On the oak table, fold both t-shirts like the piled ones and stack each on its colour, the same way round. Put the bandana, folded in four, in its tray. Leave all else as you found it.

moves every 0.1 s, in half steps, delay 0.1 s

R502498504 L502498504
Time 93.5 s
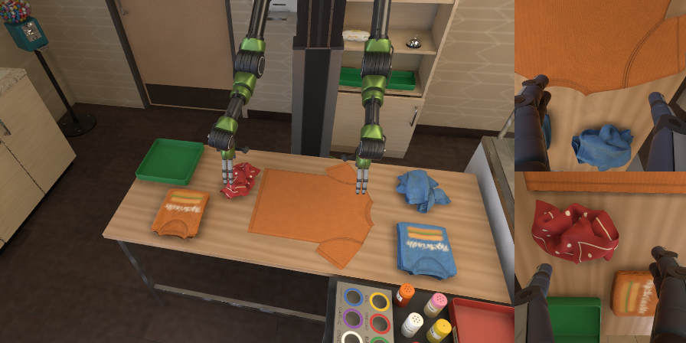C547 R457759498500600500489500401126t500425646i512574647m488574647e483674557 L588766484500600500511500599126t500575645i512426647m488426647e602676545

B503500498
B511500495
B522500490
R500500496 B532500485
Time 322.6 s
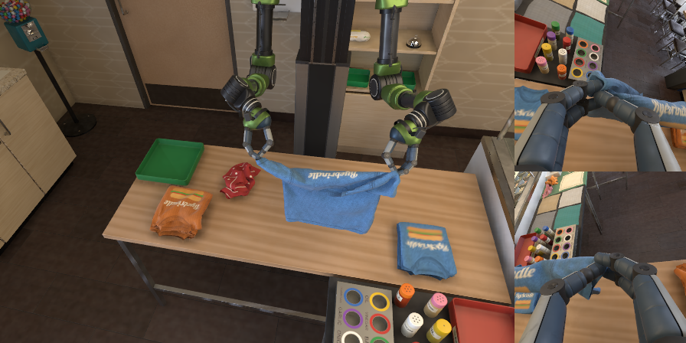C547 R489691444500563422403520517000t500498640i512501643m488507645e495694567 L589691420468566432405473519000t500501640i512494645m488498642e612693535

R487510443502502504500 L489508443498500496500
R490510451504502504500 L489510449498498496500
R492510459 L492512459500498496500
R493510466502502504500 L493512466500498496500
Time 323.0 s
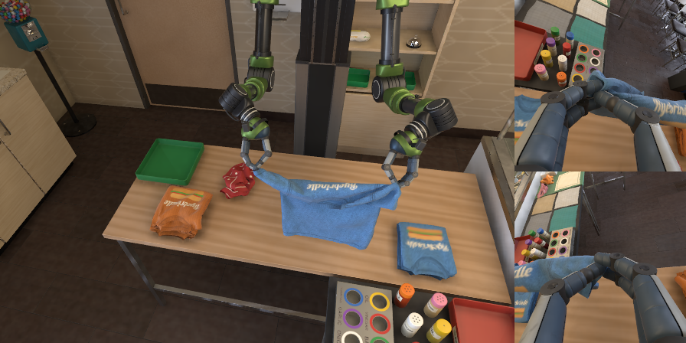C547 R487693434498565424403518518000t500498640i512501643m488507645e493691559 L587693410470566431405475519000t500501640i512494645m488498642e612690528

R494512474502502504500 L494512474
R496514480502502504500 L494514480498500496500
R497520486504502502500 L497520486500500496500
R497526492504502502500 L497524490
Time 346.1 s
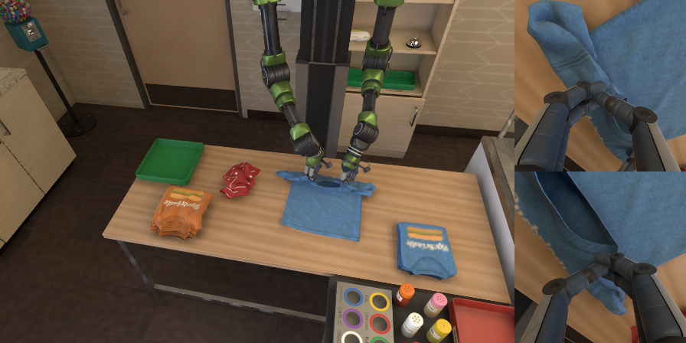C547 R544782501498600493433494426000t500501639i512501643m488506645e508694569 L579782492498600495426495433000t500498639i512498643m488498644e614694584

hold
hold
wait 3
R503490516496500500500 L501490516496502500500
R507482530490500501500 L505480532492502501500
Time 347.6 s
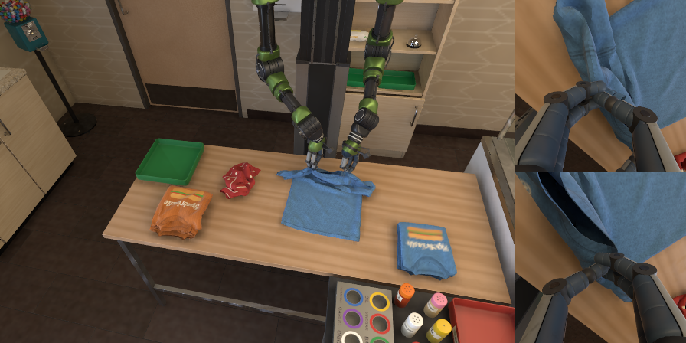C547 R547777514494597478433480428000t500501639i512501643m488506645e502697587 L581777505496599484423487437000t500498639i512498643m488498644e619689599

R508508547484500503500 L508508547488506501500
R510514545484500503500 L508514545488508501500
R510520545484500503500 L508518543488508501500
R510522543484500501500 L508522543488508499500
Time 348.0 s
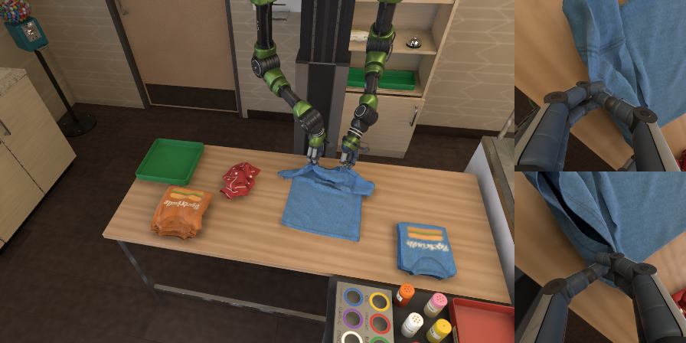C547 R549779521492595468434471431000t500501639i512501643m488506645e497697596 L583778513495597477421482442000t500498639i512498643m488498644e622685607

R508524543484500501500 L508524541488508499500
R508524541484500501500 L510526539490508499500
R508526539486500503500 L507526537490508501500
R507528537486500503500 L507528537490508501500
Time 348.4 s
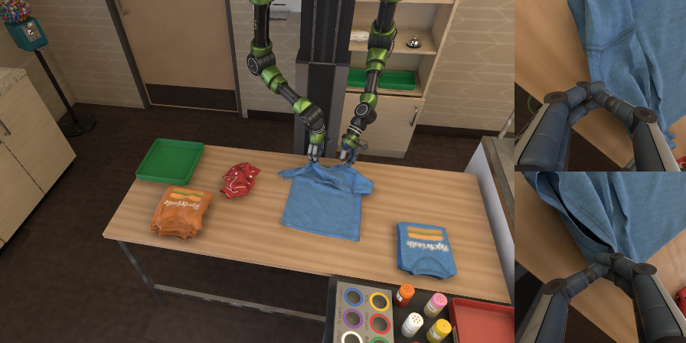C547 R550782528491591460434465433000t500501639i512501643m488506645e492696600 L584782519494596472418479447000t500498639i512498643m488498644e624683610

R507530536488500503500 L507530536490508501500
R507532536488500501500 L507532534490508499500
R507534534488498501500 L505534532492508499500
R507536532488498501500 L505534530492508499500
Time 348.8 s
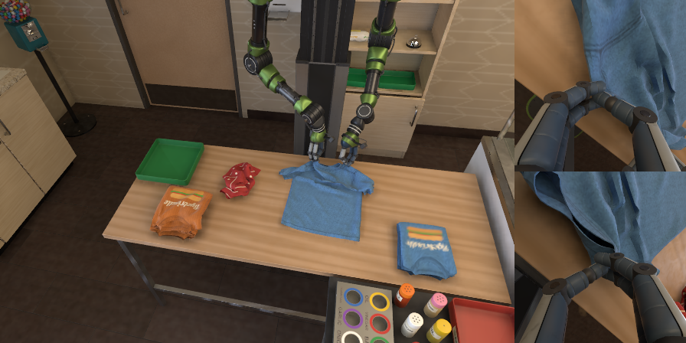C547 R552787533489588454435459436000t500501639i512501643m488506645e489695601 L585787524492594467416476451000t500498639i512498643m488498644e625682612

R504526522 L504526520
R501516514496500500500
L500506504
R500502502
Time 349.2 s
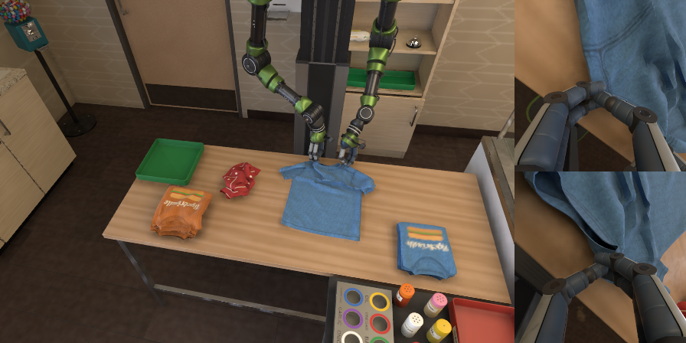C547 R552791536489587451435456437000t500501639i512501643m488506645e488695600 L586790527492593465415475454000t500498639i512498643m488498644e626682611

hold
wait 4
R500500498 L498500498
hold
hold
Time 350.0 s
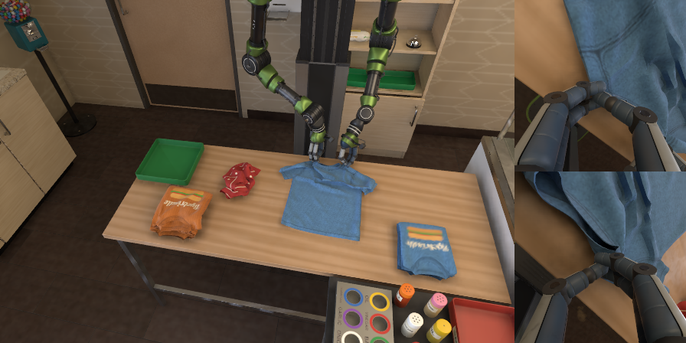C547 R552791536489587451435457437000t500501639i512501643m488506645e488695600 L585790527492593465415475454000t500498639i512498643m488498644e626682611

hold
R499502506502500500500 L503502506
R499502510504500500500 L505502512502500498500
R499502514508500499500 L505504516
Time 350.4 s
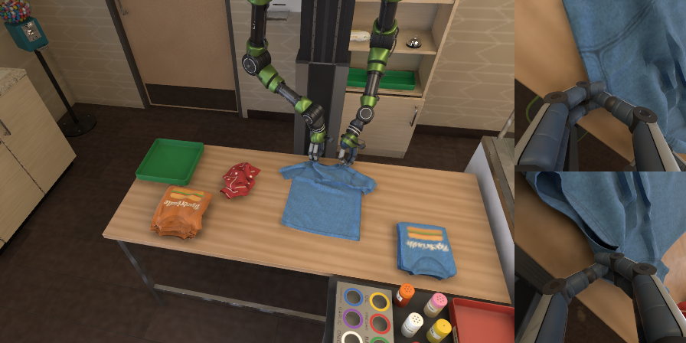C547 R552791536489587452435457437000t500501639i512501643m488506645e488695600 L585791527492593465415475454000t500498639i512498643m488498644e626682611

R499500512510500499500m500480489 L505502514504500498500
R499500510510500499500t500510495i500490496m500485493 L505502512t500489494i500511495m500512494
R501500508510500499500t500496502i500502501m500497498 L503500508504502498500t500504502i500499500m500499500
R501498506510502497500t500487506i500510503m500505501 L503498506506502497500t500514506i500491503m500491503
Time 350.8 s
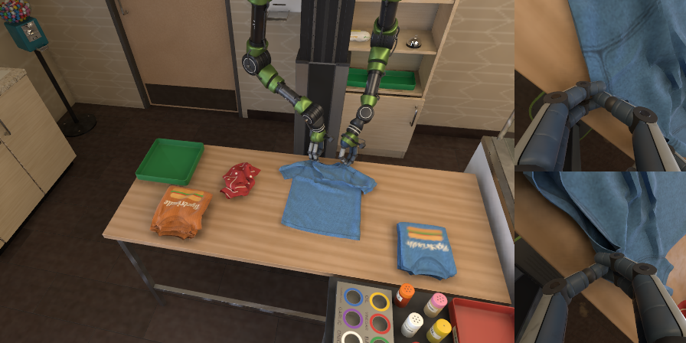C547 R552791538490589456435460435000t500501640i512502644m488505645e488695600 L586791529493594467414477454000t500499640i512498644m488498644e627681612

R500498504510502497500t500485506i500511503m500508502 L500496504506502497500t500515506i500490503m500490503
R500496502510502497500t500485505i500511503m500510502 L500496504508502499500t500515505i500489502m500489502
R500496502510502497500t500493501i500506501m500506501 L500496504508502499500t500507502i500494501m500495501
R500494504512504495500t500495500i500505500m500505500 L502496504510502497500t500505500i500495500m500495500
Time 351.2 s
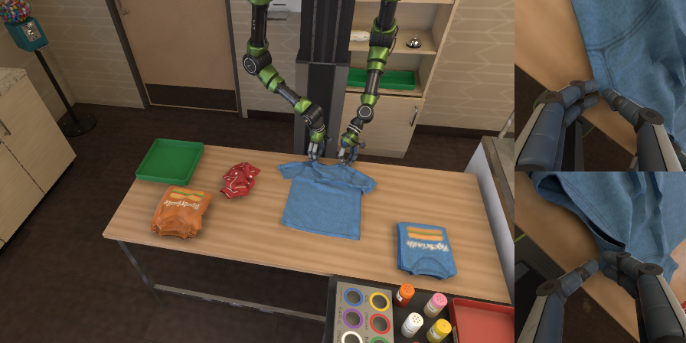C547 R552791538490592461434465434011t500485646i512513647m488513647e489695600 L586791530493595470414479454010t500514646i512487647m488487647e624681613

R498494504512506495500i500504500m500503500 L502496504510502497500i500496500
R499494508514508495500 L503494508512502497500t500503500m500497500
R501494512517510492500t500499500m500502500 L505494512512504497500t500502500m500498500
R501492516519512490500t500499500 L506494518514506495500
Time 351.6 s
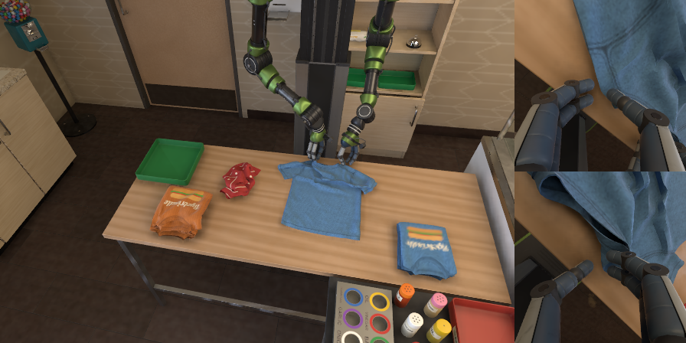C547 R552790539492594466432470434018t500482645i512517647m488517647e489695601 L587790530494596474413482454017t500518646i512483647m488484647e622681614

R502492520521516490500 L508492519516506495500
R500490518519520490500 L508490517516508495500
R497490516517522490500i500501500 L509490513514510495500i500499500m500499500
R495488510515524493500 L507486507512512495500
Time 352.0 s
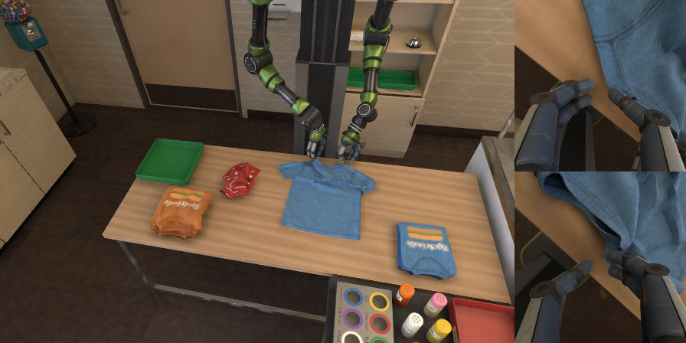C547 R553789543495597478424482438019t500481646i512517647m488518647e490695602 L588789533496598483411489456019t500519646i512483647m488482647e617680616

R492486505511526493500 L506484501510514495500
R488480499509528493500 L506480495508514495500
R486478495505530493500t500499500i500501500m500501500 L505478492508516495500t500501500
R481474490505534493500 L503474488508520497500
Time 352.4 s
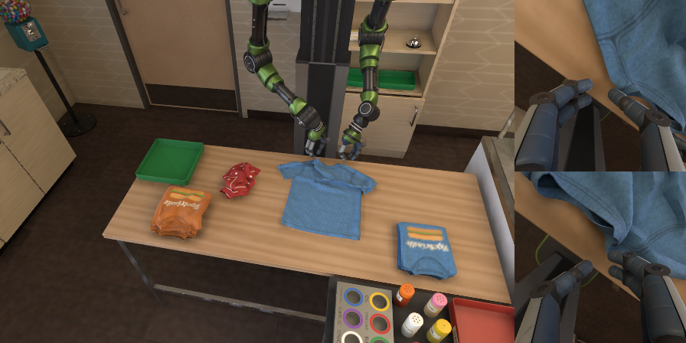C547 R551786544496599485415489448020t500481646i512518647m488518647e489695605 L589786534498599488408493462020t500519646i512482647m488482647e613681616

R481470488503536494500 L503472484506522497500
R476466484503540494500 L504468480506524497500
R474464480501540494500 L504464476504524496500i500499500m500499500
R470462475501544494500 L502460472504526496500
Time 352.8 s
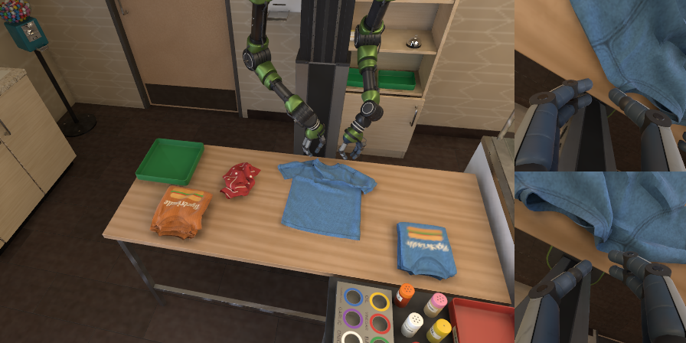C547 R549782542497599488407493463022t500480646i512519647m488519647e488694608 L590783532498600491404496472021t500520646i512482647m488482647e610682614

R469462473502544496500 L501460470502528498500
R478470478500532498500 L500470476502520498500
L501484486
hold
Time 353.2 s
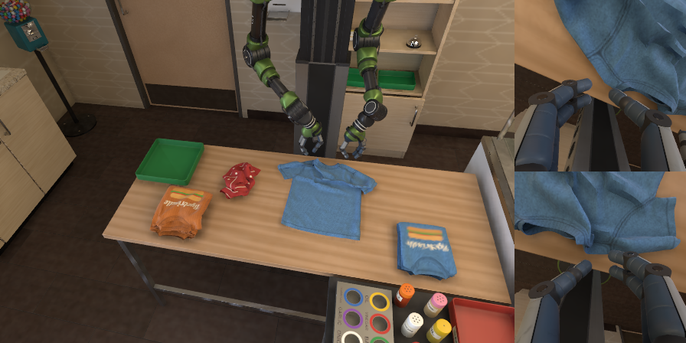C547 R544777538497599490401496485022t500480646i512519647m488519647e488693612 L590777528499600493401498486022t500520646i512481647m488481647e609683612

R498498498 L500498498500502500500
R500500500500502500500
R500500500
hold
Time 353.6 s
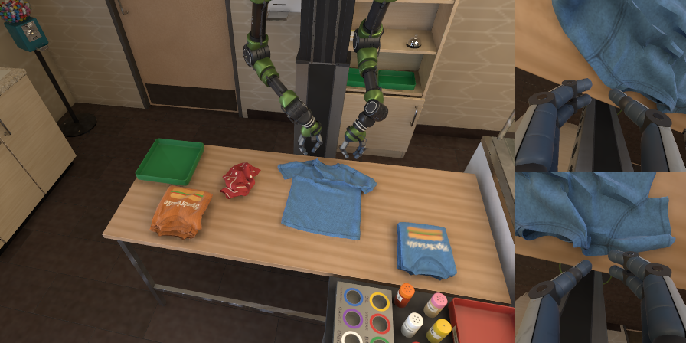C547 R544776537497599490401496488022t500480646i512519647m488519647e488693613 L590776527499600493401498488022t500520646i512481647m488481647e609684611

R500500500500496500500 L502500500500498500500
R496500498502484502500 L502500496502488500500
R494500497502468502500 L503502490504478500500
R492502497504458504500 L505502486504470502500
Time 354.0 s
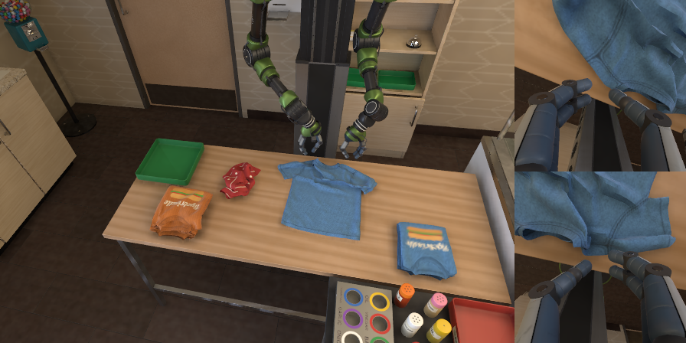C547 R543776537497599490401495484022t500480646i512519647m488519647e489693612 L590776526499600493401498485022t500520646i512481647m488481647e609684611

R492502497506452503500 L506504481504466502500
R493504495506452503500 L506504481504464500500
R493504495506452503500 L505504484504466500500
R492506497506454503500 L505504484504466500500
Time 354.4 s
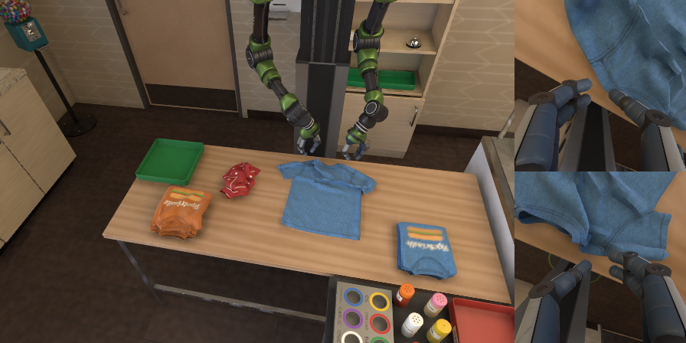C547 R542776537498600491407495463022t500480646i512519647m488519647e492694609 L591776524499600495405498469022t500520646i512481647m488481647e609684610

R492506497504456504500 L505506486504468500500m500501500
R492508497504460502500 L505508486504470500500
R494508497504462502500 L505508486502472500500
R494510497504464502500 L503508486502474500500
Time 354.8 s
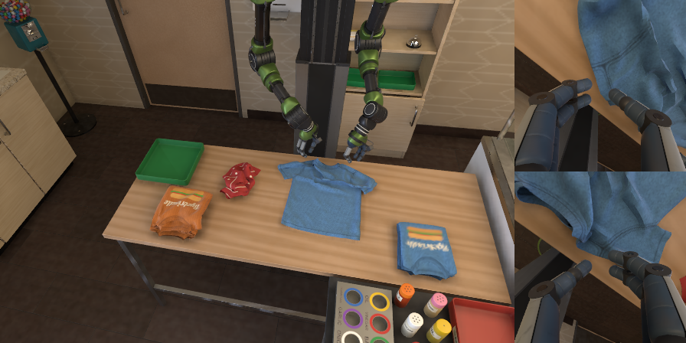C547 R541778536498600494421495439022t500480646i512519647m488519647e495696604 L592778521500600498413500451022t500520646i512481647m488481647e611685609

R494510497504464502500 L503510488502474500500
R494510499504468502500 L503510490502476498500
R494510499504470502500 L503510490502478498500
R496510498502472502500 L503510492502480498500
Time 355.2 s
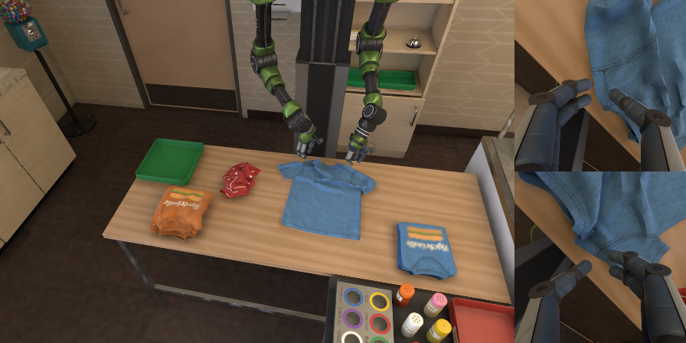C547 R540779536498600495434495425022t500480646i512519647m488519647e497696600 L592779519501600500420501439021t500520646i512481647m488482647e612686607

R496512498502474502500 L503512492502482498500
R496512498502478502500 L503514494502484500500
R496514498502480500500 L501514494502486500500
R496514500502484500500 L501512494500488500500
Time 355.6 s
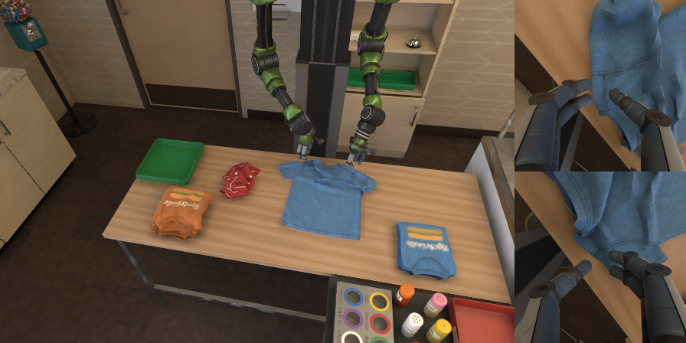C547 R539781535498600496445496417022t500480646i512519647m488519647e498697597 L593781518502600501427502432021t500520646i512481647m488482647e613687606

R496514500502486500500 L502514496500490498500
R498514500502488500500 L502514498500492498500
R500514500 L502514498500494500500
R500514500 L500514498500496500500
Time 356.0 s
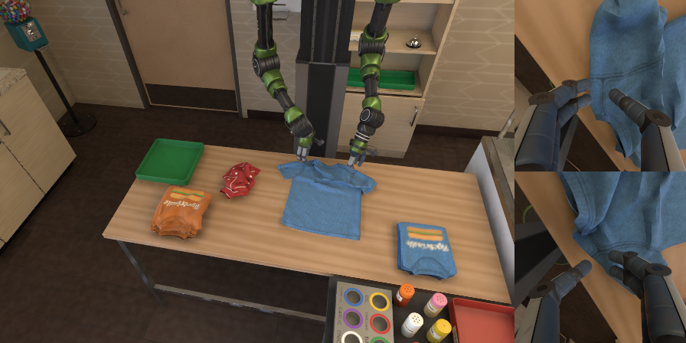C547 R539783535499600497451497413022t500480646i512519647m488519647e499697595 L593783517502600501431503428021t500520646i512481647m488482647e614687604

R500516500 L500516500
R500518500500498500500 L500518500
R498522500 L500520500
R500522500 L500522500
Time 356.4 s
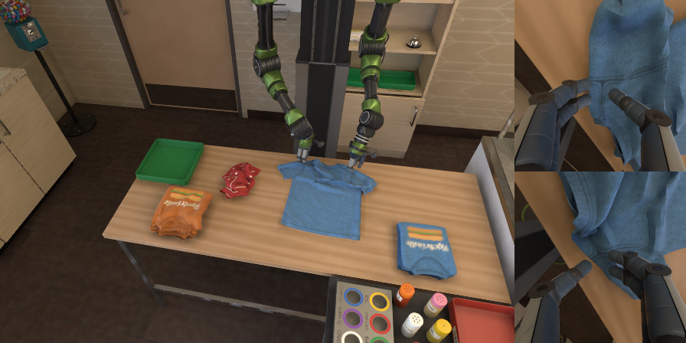C547 R539786535499600498453497412022t500480646i512519647m488519647e499697593 L593786517502600502432503427021t500520646i512481647m488482647e613688603

R498524502 L500524502
R500522500 L500522502
R500520502 L500520502
R500514500 L500514500
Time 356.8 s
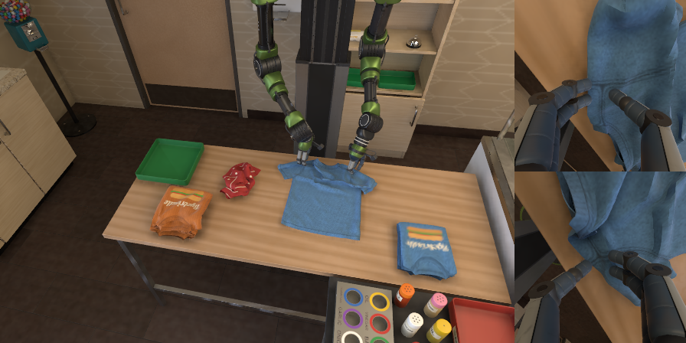C547 R539789535499600498453497412022t500480646i512519647m488519647e500697592 L593789517502600502432503427021t500520646i512481647m488482647e613688602

R500512502 L500512502
R500510500 L500510500
R500510502 L500510502
R500508502 L500508500
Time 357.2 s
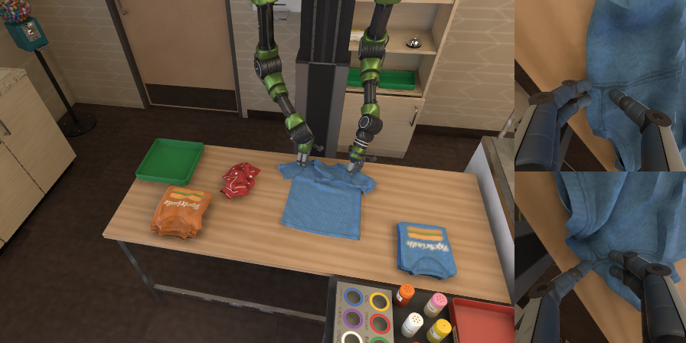C547 R539792535499600498453497412022t500480646i512519647m488519647e500697591 L593792517502600502432503427021t500520646i512481647m488482647e613689601

R500506502
L500502500
hold
hold
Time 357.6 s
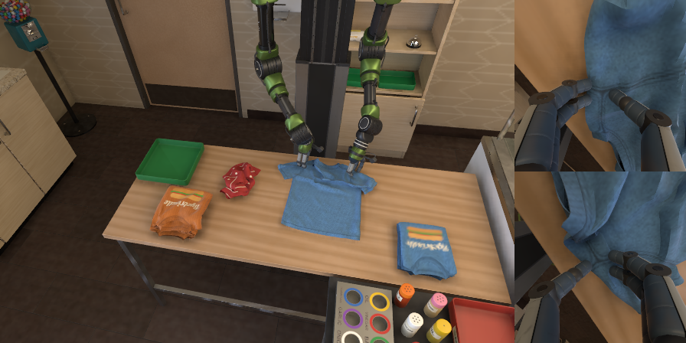C547 R539793535499600498453497412022t500480646i512519647m488519647e500697591 L593793517502600502432503427021t500520646i512481647m488482647e613689600

Ri500499500 Lt500499500
Rt500507497i500494498m500494498 Lt500493498i500505499m500505499
Rt500514494i500489496m500489496 Lt500487495i500510497m500510497
Rt500518493i500486495m500486495 Lt500484493i500513495m500513495
Rt500516493i500487495m500487495 Lt500486494i500512496m500512496
Rt500514493i500488495m500488495 Lt500492497
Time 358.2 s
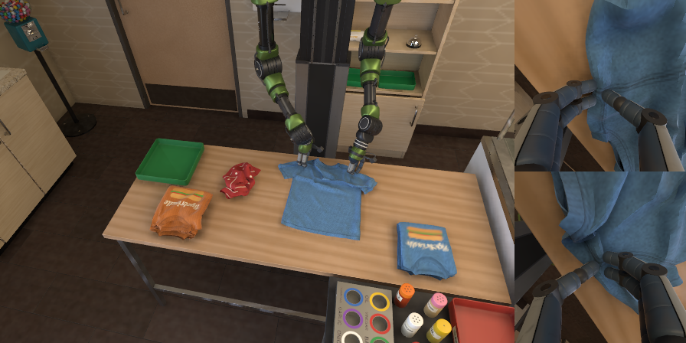C547 R539793535499600498453497412000t500493640i512509643m488510643e500697591 L593793517502600502432503427001t500508641i512489644m488490644e613689600

Rt500509496i500491497m500491497 Lt500494498i500507498m500507498
Rt500507498m500493498 Lt500494498
Rt500509496i500491496m500492497 Lt500492496i500508497m500509496
Rt500513493i500487494m500488495 Lt500489495i500510496m500510496
Rt500515492i500486494m500486494 Lt500487493i500512495m500513495
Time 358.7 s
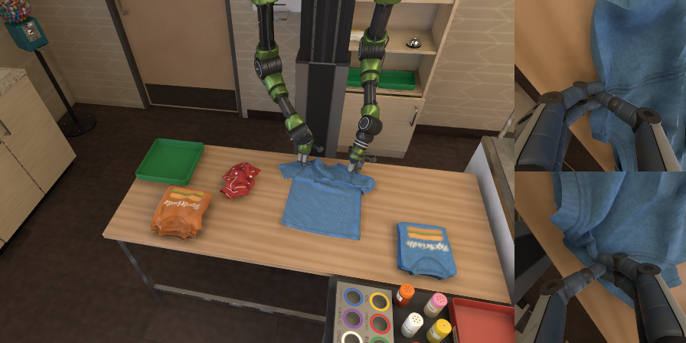C547 R539793535499600498453497412000t500499639i512504643m488503642e500697591 L593793517502600502432503427000t500501640i512496643m488496643e613689600

Rt500516490i500485493m500485493 Lt500483490i500515493m500515493
Rt500516490i500484492 L498502502t500483489i500516492m500516491
Rt500517490i500484492m500485492 Lt500483489m500516491
Lt500483489
Ri500484492m500485492 L500500500
Rt500517489i500483491
Rm500484492
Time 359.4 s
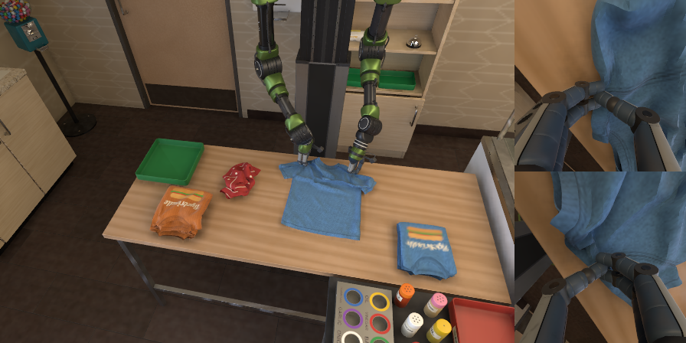C547 R539793535499600498453497412000t500500640i512503643m488502643e500697591 L593793517502600502432503427000t500500639i512497643m488497643e613689600

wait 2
R496492504498500500500 L503492506498500502500
R493484507496500500500 L505484510494502503500
R489478511494500501500 L507478513490504503500
R489478513492500501500 L509478513488504503500
